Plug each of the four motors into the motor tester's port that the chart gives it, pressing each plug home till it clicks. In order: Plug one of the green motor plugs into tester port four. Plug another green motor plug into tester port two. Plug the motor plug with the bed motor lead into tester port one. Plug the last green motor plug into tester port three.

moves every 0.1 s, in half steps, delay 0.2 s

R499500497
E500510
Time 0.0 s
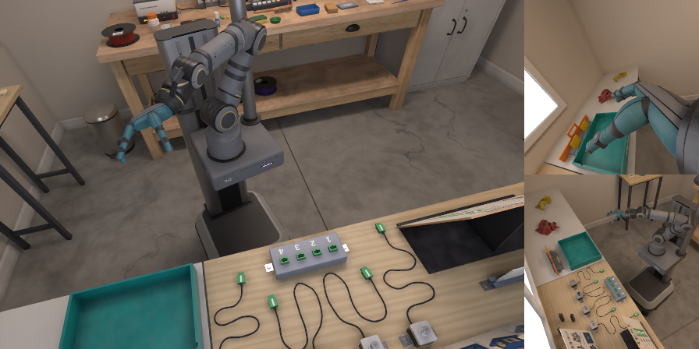C547 R436602364515539409401505486081t513490603i518589604m503590605e487595482

E501535
E502565
E503585
E503584
E502561
hold
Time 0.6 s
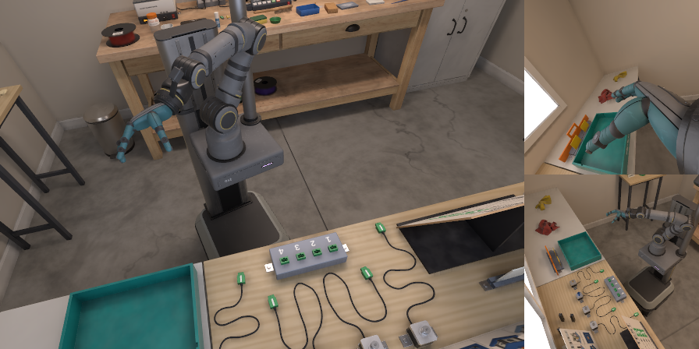C547 R436602364515539409401505486081t513490603i518589604m503590605e487595481

hold
hold
hold
hold
hold
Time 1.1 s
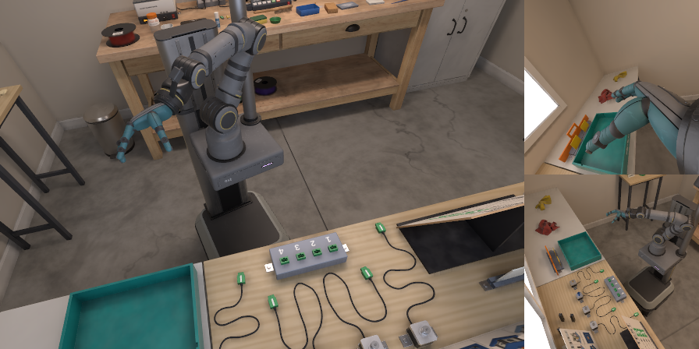C547 R436602364515539409401505486081t513490603i518589604m503590605e487595481

hold
R501494498e500494500
R501480498e500480500
R501462498e500462500
R499444497e500448500
R499432497e498442499
R499434497e498442499
R499436497e500444500
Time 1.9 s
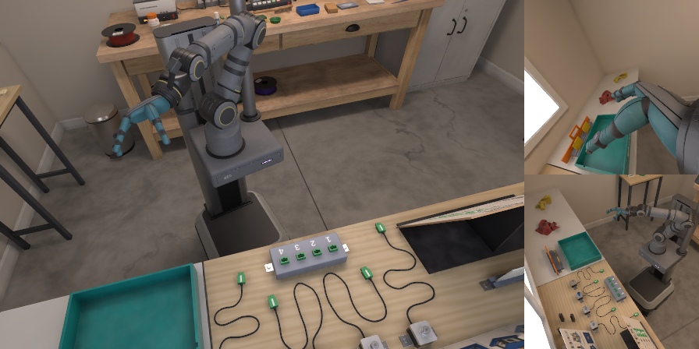C547 R436595364515539409401505486081t513490603i518589604m503590605e487590482

R499442497e500444500
R499444497e500444500
R499446497e500444500
R501448498e500444500
R501448498e502444501
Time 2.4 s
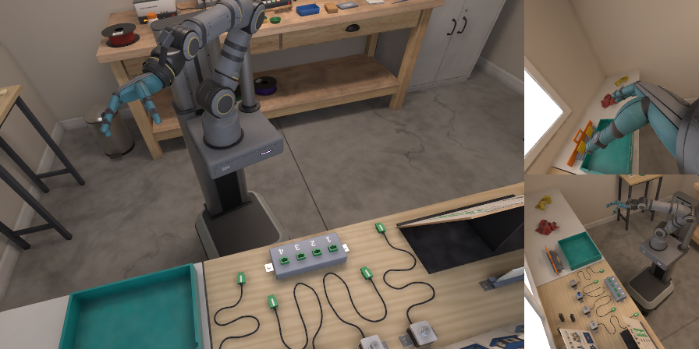C547 R436583364515539409401505486081t513490603i518589604m503590605e487579481

R501456498e502444501
R499470497e502460501
hold
hold
hold
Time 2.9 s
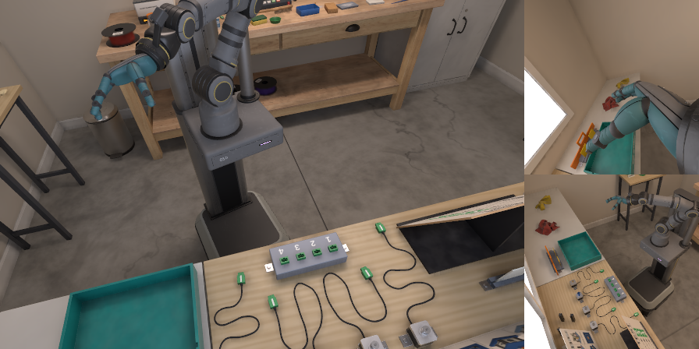C547 R436574364515539409401505486081t513490603i518589604m503590605e487568481

hold
B502503499
B507509496
B514519491
B521528487
B527537483
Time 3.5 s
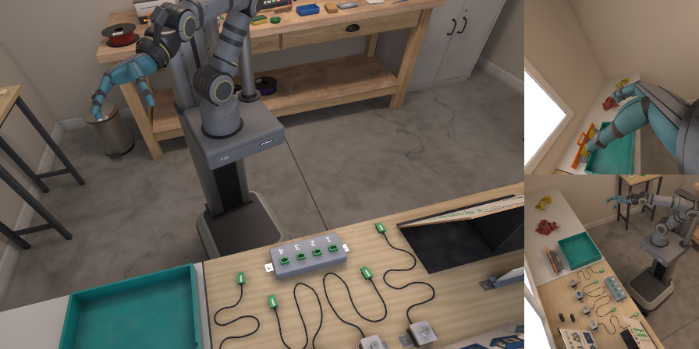C547 R437574364514539409401505486081t513490603i518589604m503590605e489567481

B533544480
B537550477
B541554476
B543556474
R501500498 B545558473
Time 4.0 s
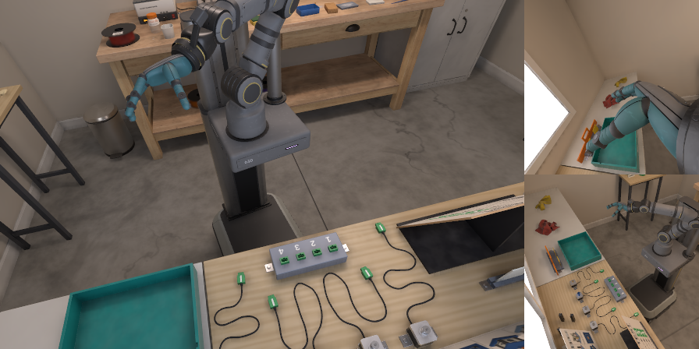C547 R455574359508539408400505493081t513490603i518589604m503590605e512567474

B544558473
B543557474
B540553476
B536548478
B531542481
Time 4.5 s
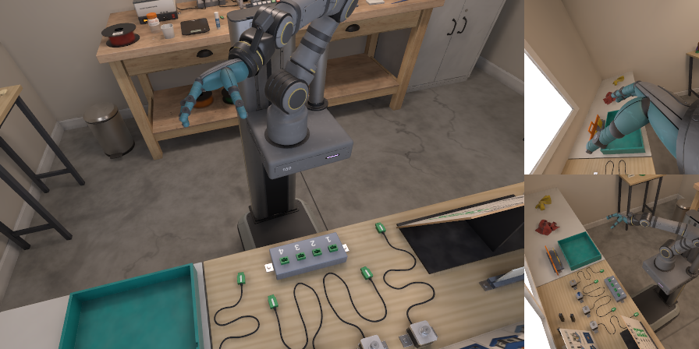C547 R480574352500539408400505502081t513490603i518589604m503590605e547567461

B526535484
B520527487
B513517491
B506508496
hold
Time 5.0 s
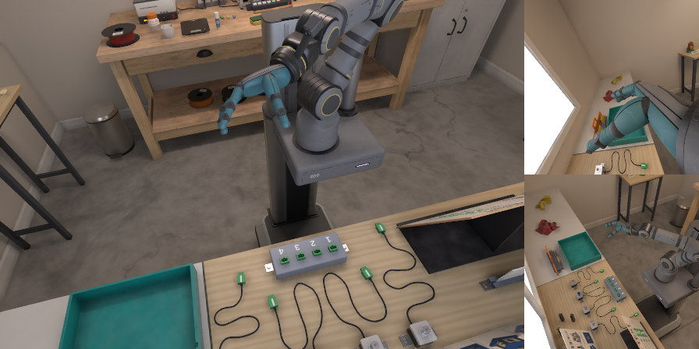C547 R495574345494539408400504508081t513490603i518589604m503590605e570567450

hold
hold
hold
hold
hold
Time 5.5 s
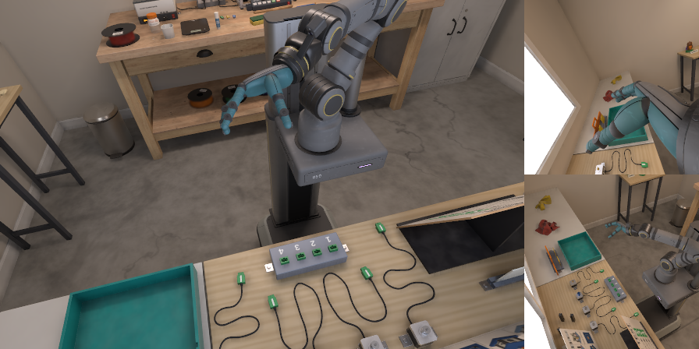C547 R496574345494539408400505508081t513490603i518589604m503590605e572567448

hold
Ri499500500m500496500
Ri498500500m500476497
Ri496500500m501455480
Ri496500500m501455466
Rm501472462
hold
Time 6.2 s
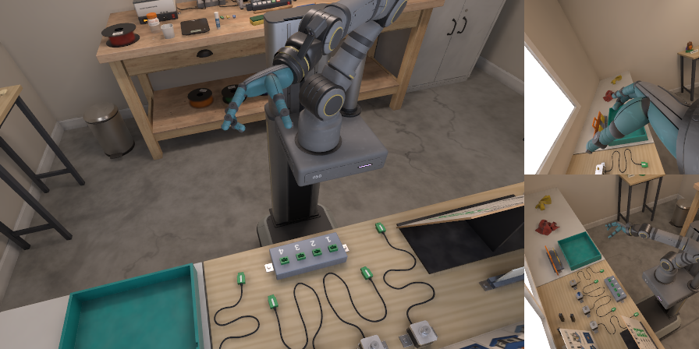C547 R496574345494539408400505508070t513490603i515589604m504555595e572567448

hold
Rm500499496
hold
R494500499502500502500
R482502500506498513500
R464506501517496526500
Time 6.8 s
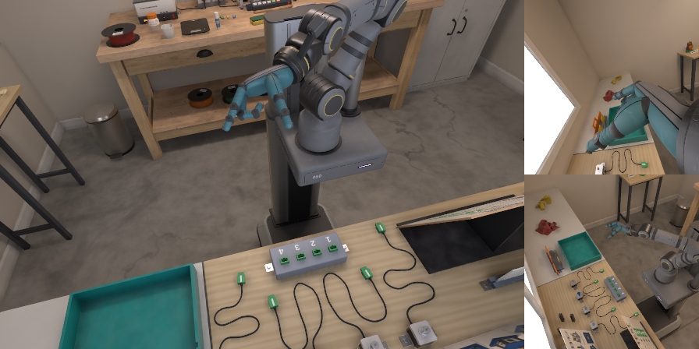C547 R496574345494539408400505508060t513489603i513588604m505537563e572567448

R441512503529492546500
R423520502541486562500
R409532501553478579500
R405548498563470591500
R410566493574458602500
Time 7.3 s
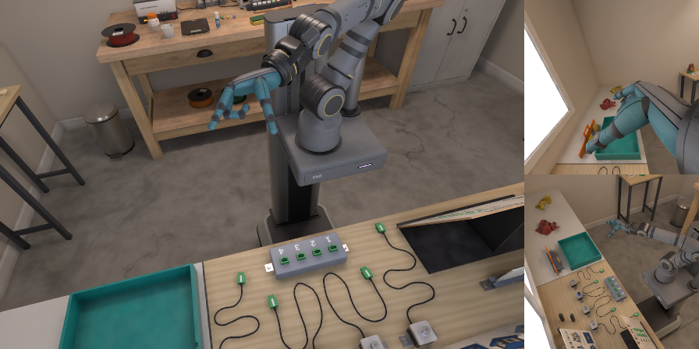C547 R488576346489549413401484504060t513489603i513588604m505537562e569565447

R423590488583446609500e419466470
R444614483589432612500e416470463
R472642480589416610500
R516668470590398606500
R566692456586378603500
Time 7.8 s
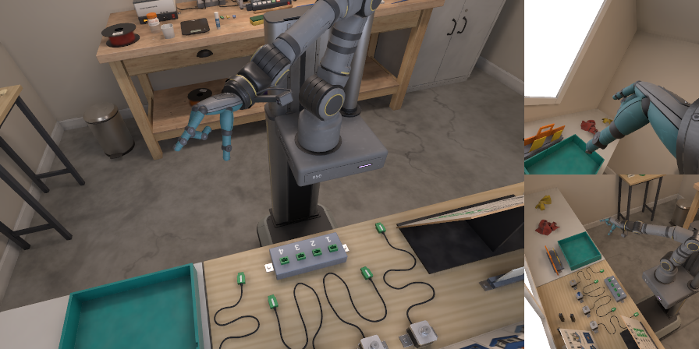C547 R470590346467572439438435457060t513489603i513588604m505537562e555558441

R613706448578360599500
R643704455565352589500
R654688475549352575500
R649662499535362559500
R633632515521380543500
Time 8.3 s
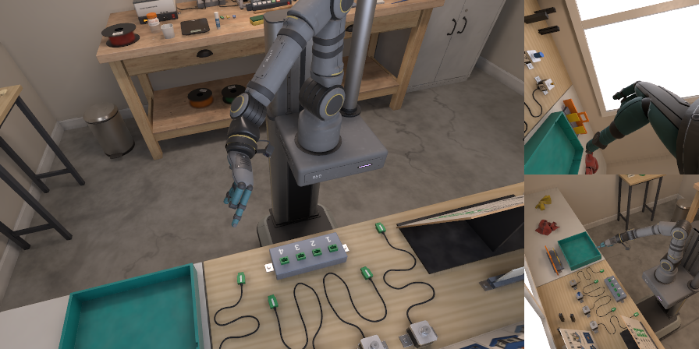C547 R482626339457575450540466415060t513489603i513588604m505537562e535555430

R608600522513402528500e454520446
R578568520506430517500
R545538514505458509500
R519518506
hold
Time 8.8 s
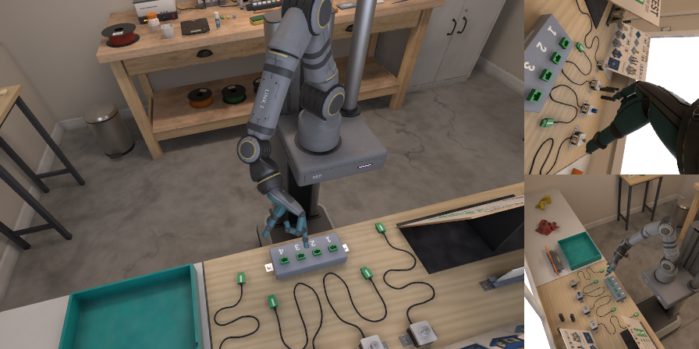C547 R508653340481574436595498469060t513489603i513588604m505537562e522559419

hold
R500500498500500500500
hold
R502500498t500502501i500497501
R510502497506498501500t500508501i500492501
R521504493514494500500t500512501i500488501
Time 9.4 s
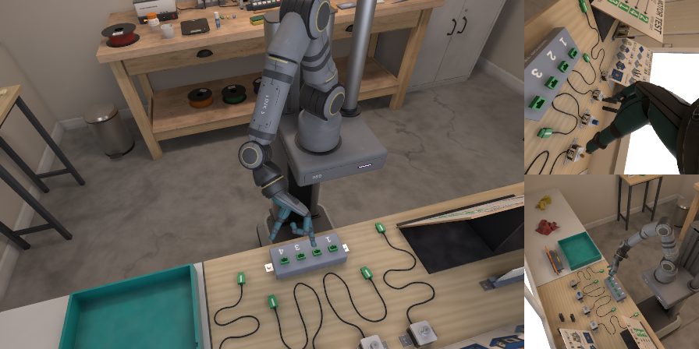C547 R511655341485574435597500478060t513490603i513588604m505537562e522560417

R538508487526490501500t500512501i500489500
R557514479538486503500
R576522473550480504500t500506499i500494499
R591526469560476504500t500503498i500490499
R599530466566474504500t500507499i500489500
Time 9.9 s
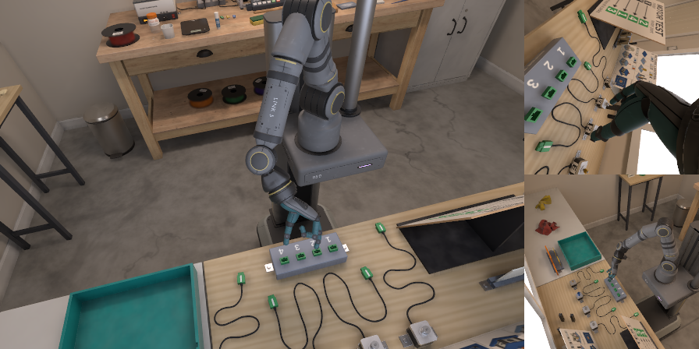C547 R517657339488583446599504484039t513504606i513573606m505537562e523560416

R601534466570474505500t500510500i500495500
R601538466570474507500t500502500
R601544468570474507500t500505500i500493499m500500499
R598548470570474507500t499500500i500498500m501500500e550594377
R596556472570474507500t500504500e568616377
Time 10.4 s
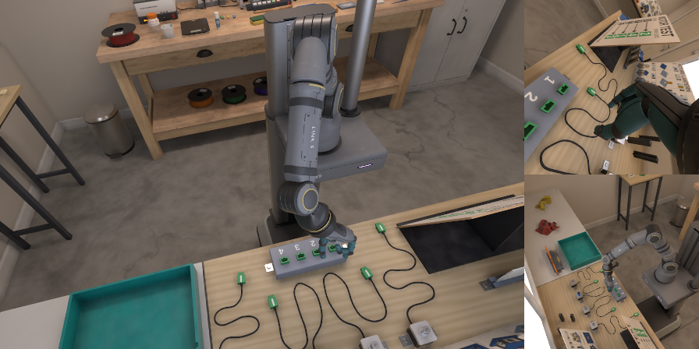C547 R537664334492599486599509505026t513511605i513564605m505537562e525566400

R592564473568474506500t500502500i500499500e581642383
R588572477566474506500t501511498i501490498m500500499e581670397
R575576483558478505500t500502500i500501500m499500500e573686416
R560576489550480504500t499501500e557696445
R543566495536484502500t499498501i499506501m500500501
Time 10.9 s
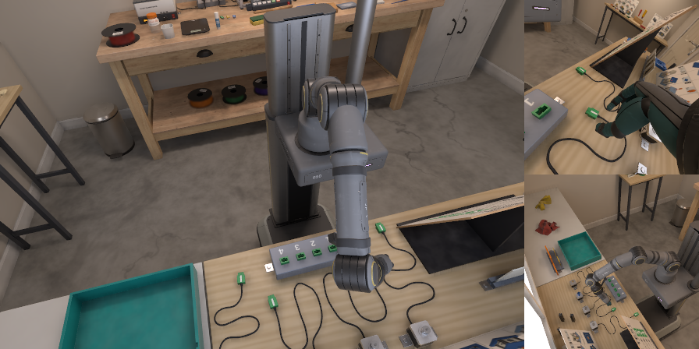C547 R555676330486594531596505527016t513518604i514556604m506537562e537590376

R526550501524488501500
R514530502512494500500
R504514502
R500504500
hold
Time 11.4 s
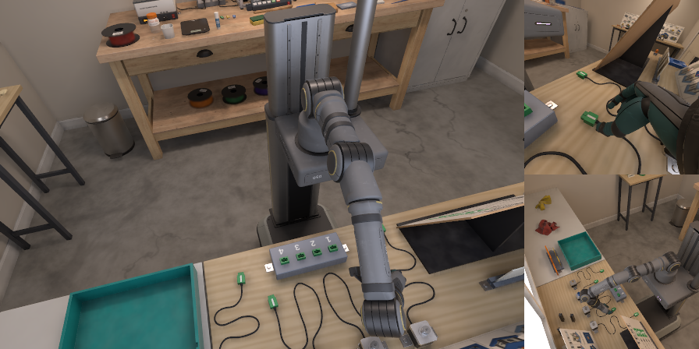C547 R562686330481585549593500536020t512517605i513561605m505537562e544622369

R498498498500500500500
hold
hold
hold
hold
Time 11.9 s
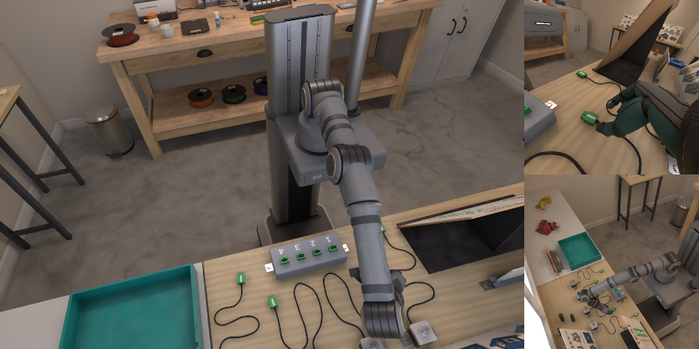C547 R562687330481585549593500536020t512517605i513561605m505537562e544624369

R497508506
R497516512
R494526519
R491532523500502500500
R489534525
R491532521
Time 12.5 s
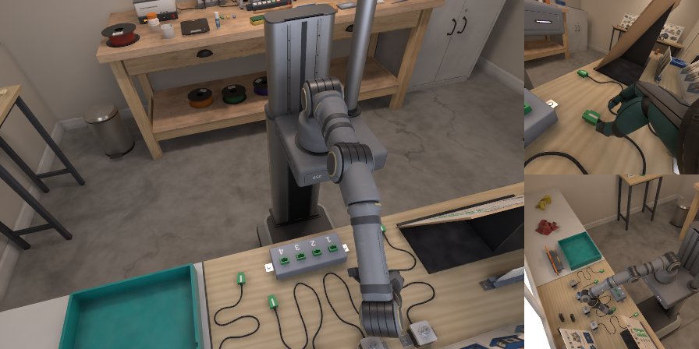C547 R562689331481585549593500536020t512517605i513561605m505537562e544622369

R494526517
R497520512
R497512508
hold
hold
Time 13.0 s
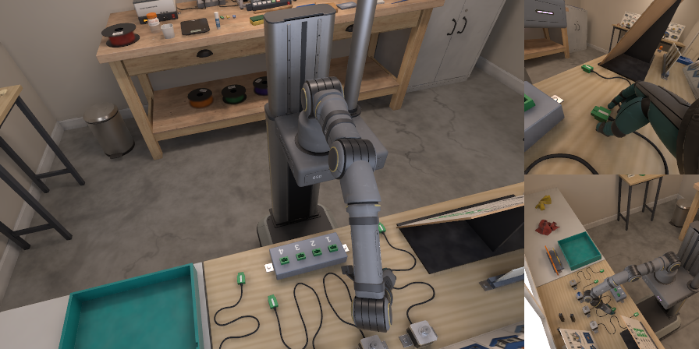C547 R560695335481585549594500535020t512517605i513561605m505537562e545620369

Rt500505500i500497500
Rt500507500i500495500
Rt499507500
Rt499507500i500495500
Rt499506500i500494500
